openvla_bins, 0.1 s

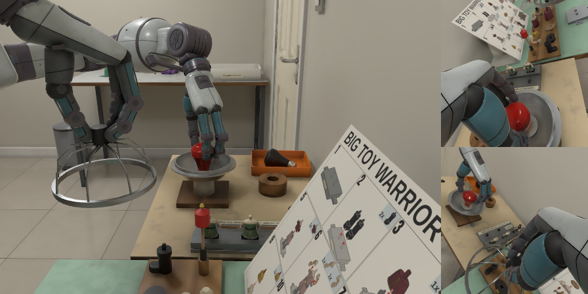R -170 -28 506, 1 94 35, 89 -17 41, 14, tips 21 40 153, 30 74 155, 6 73 155. L -42 -2 840, -1 94 34, -45 -31 84, 60, tips 22 -18 154, 30 -98 155, 6 -98 154. Camera 416, -1 -94 -34

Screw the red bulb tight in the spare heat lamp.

128 128 128 128 128 128 0 128 128 128 128 128 128 128 128 128 128 128 128 129 98 118 129 128 128 128 128 128 128 128 128 128
